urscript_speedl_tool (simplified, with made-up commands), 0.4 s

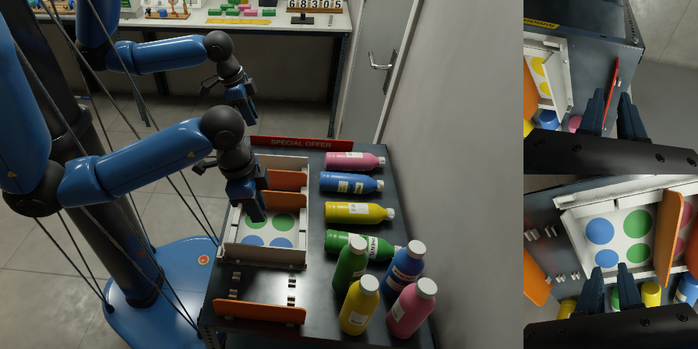R -17 539 434, 25 97 -2, 11 0 99, 22. L -39 547 790, 34 94 -4, 12 0 99, 22. Base. Camera 1517, -1 70 71, 100 2 0

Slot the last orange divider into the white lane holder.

right: speedl(in_tool([0.023, -0.236, 0.004, 0.00, 0.14, 0.00]), a=5)
right: rq_move(196)
left: speedl(in_tool([0.000, 0.000, 0.000, 0.00, 0.00, 0.00]), a=5)
left: rq_move(195)
set_base([0.000, 0.000, 0.000])
